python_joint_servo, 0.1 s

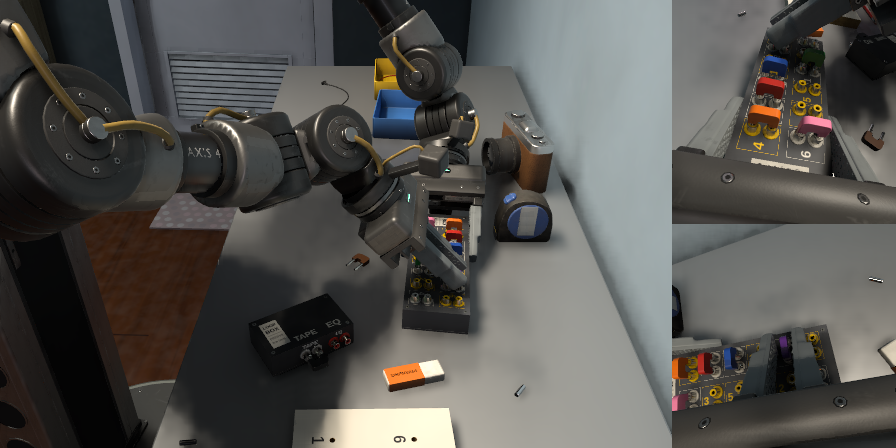R joints 29 8 -85 73 25 -57 -121, 521 -16 58, 68 6 -73, 8 -100 0, 16. L joints 40 13 -94 30 -14 49 -151, 497 71 22, 7 -90 -44, -100 -8 0, 75. Torso joints 945. Camera 538 -611 522, -21 80 -56, 97 24 -3
right.servo_j([0.501, 0.142, -1.478, 1.266, 0.434, -1.000, -2.110])
right.gripper.move(0.016)
left.servo_j([0.699, 0.229, -1.643, 0.525, -0.241, 0.862, -2.641])
left.gripper.move(0.075)
torso.move(0.945)

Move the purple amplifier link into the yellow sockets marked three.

right.servo_j([0.501, 0.140, -1.470, 1.260, 0.424, -0.995, -2.108])
right.gripper.move(0.000)
left.servo_j([0.693, 0.201, -1.653, 0.468, -0.234, 0.873, -2.636])
left.gripper.move(0.065)
torso.move(0.944)
